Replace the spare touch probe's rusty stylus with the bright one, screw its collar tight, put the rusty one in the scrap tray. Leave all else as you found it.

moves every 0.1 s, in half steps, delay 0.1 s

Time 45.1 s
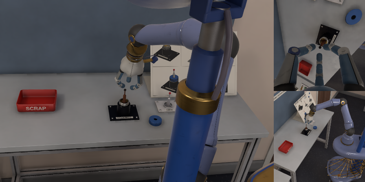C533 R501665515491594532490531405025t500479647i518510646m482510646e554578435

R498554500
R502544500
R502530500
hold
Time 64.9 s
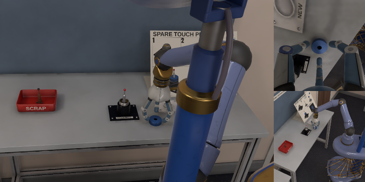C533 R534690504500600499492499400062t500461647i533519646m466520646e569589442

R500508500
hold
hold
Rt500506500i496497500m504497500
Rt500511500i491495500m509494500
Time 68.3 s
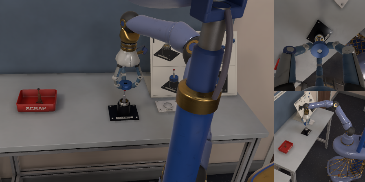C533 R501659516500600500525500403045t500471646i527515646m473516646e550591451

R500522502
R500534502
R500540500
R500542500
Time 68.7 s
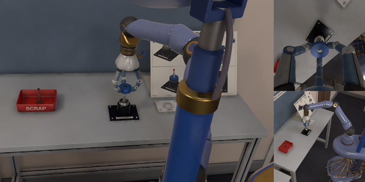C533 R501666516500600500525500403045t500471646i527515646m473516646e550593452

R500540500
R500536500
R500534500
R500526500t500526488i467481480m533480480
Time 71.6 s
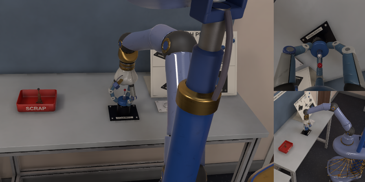C533 R500679516500600500464500593045t500470646i527515645m474516645e532586446

R500500502500604500500e483498496
R502500502498604500500
R502500502500604500500
R502500502500604498500
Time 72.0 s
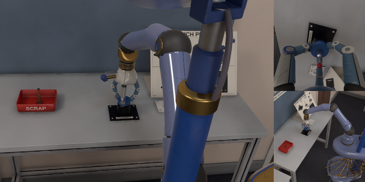C533 R500679516500600500531500595045t500470646i527515645m474515645e527585445

R502500502500602500500
R502500502500602500500
R502500502500604500500
R502500502500604498500
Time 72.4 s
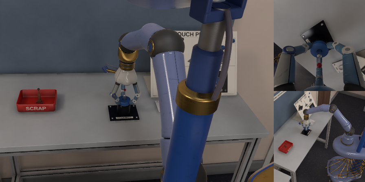C533 R500679516500600500589500546045t500470646i527515645m473515645e522585443

R502500500500602498500
R502500500498596500500
R504500499500560500500
hold
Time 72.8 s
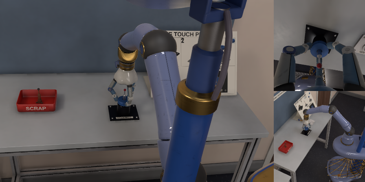C533 R500679516500600500597500476045t500470646i526515645m473515645e518585442

R502500500500502500500
hold
Rt500523491i472484486m527483486
Rt500508498i490494497m510494497
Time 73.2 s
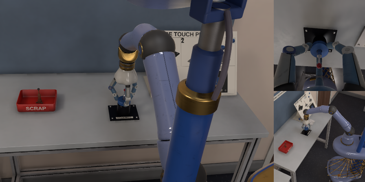C533 R500679516500600500596500472045t500470646i526515645m473515645e518585442

R502500500500496500500t500499500i500500501m500500501
R502502500500494500500t500499500i501501500m499501500
R502502500498492500500t500499500i502501500e509500504
R500502500498482500500t500499499m499502499e511500506
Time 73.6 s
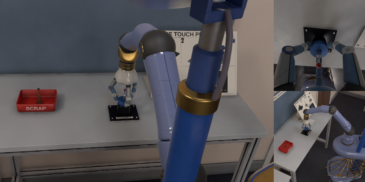C533 R501679516500600500597500476050t500467647i528516646m471516646e519585442

R500500500500464500500t500497499i503502499m497502499
R500500500502434500500i503501500m497502500
R500500500502406500500i502501500m498501500
R500498500500394500500i502501501m499501501
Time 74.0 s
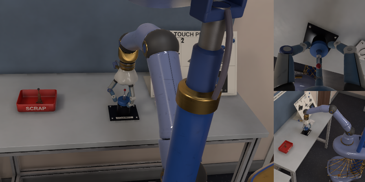C533 R501679516500600500597500522056t500464646i531517646m468517646e522585443

R500498500500390500500t500499501
R500500500500388500500m499501501
R500500500500392500500i501501500
R500500500500392500500t500499500
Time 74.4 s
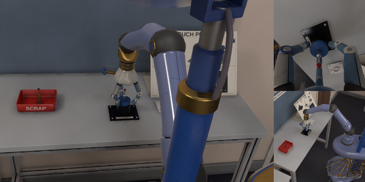C533 R500679516500600500550500587058t500463647i532518646m467518647e526585445

R500500500500390500500e531504510
R500500500500390500500
R502498500500390502500
R500498500500390502500
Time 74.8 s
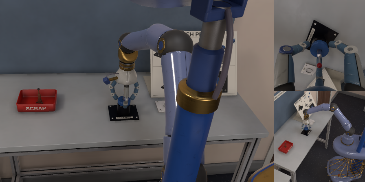C533 R501679516500600500470500595059t500462646i533519646m467519647e532586447

R500498500500392500500
R500500500500392500500
R500500498500390500500
R500500498500390500500
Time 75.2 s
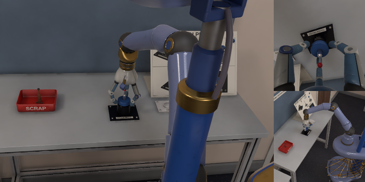C533 R501679516500600500410500543059t500462646i533519646m467519647e537587449

R500500500502390500500e529512510
R500500500500392500500
R500500500500392500500
R498500500500390500500
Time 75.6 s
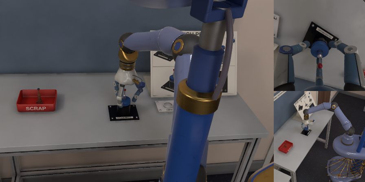C533 R500679516500600500407500462059t500462646i533519646m467519647e543590451

R502500500500390500500
R502498500500392500500
R500500500500398502500
R500500500500436502500
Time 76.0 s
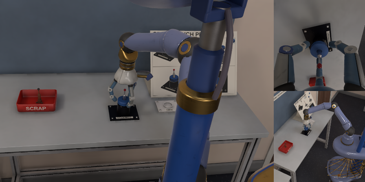C533 R501679516500600500463500407059t500462646i533519646m467519647e547593453

R500500500502478500500
hold
hold
R500500500500502500500t500502500i498499500m503499500
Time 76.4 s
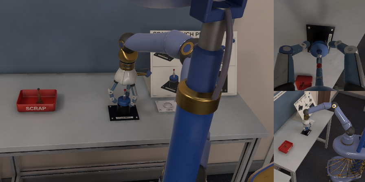C533 R501679516500600500473500404059t500462646i533519646m467519647e548593453

R500500500500506500500t500505500i496498500m505498500
R500500500500510500500
R500498500498518500500t500505500i496498500m504498500
R500500500498550500500t500502499i497498499m504497498e496498499
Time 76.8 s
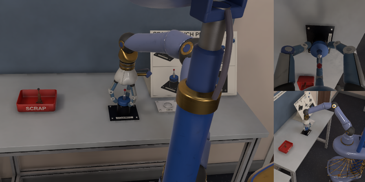C533 R500679516500600500465500406051t500467646i529517646m471517647e547593453

R500500500500584500500t500511497i486492495m515491494
R500500500500600500500t500519493i476486489m525485488
R500498500500604500500t500521492i473485487m527483486
R500498500500604500500t500519492i475487488m525484487
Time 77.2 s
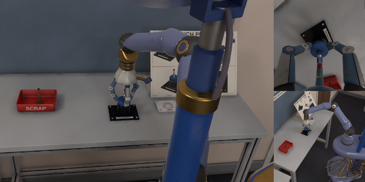C533 R500679516500600500413500450045t500469646i527515646m474517646e543591451

R500498500500604500500t500517494i477489490m522485490
R500498500500602500500t500515494i479490491m520486491
R500498500498602500500t500514495i480491492m518486492e482492494
R500498500498604500500t500513495i481491492m518487492
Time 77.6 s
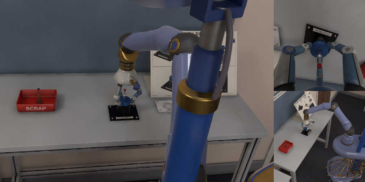C533 R500679516500600500403500525046t500469646i527515646m473516646e538588449

R502500500500604500500i482492492m517487492
R500500500500604500500i482492493
R500498500500602500500
R502498500498602500500
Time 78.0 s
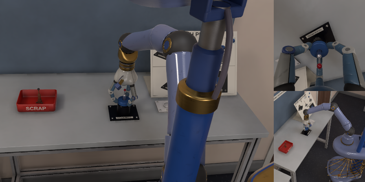C533 R500679516500600500448500586046t500469646i527515646m473516646e533586447

R502500500498602500500t500514495i481491492m519487492
R502500500500602500500e482498494
R502500500500602498500
R502500500498602500500
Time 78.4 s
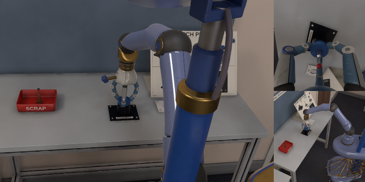C533 R500679516500600500523500597046t500469646i527515646m474516646e529586446

R502500500500602500500
R502500500500602500500
R500500500500604500500
R500500500498604500500
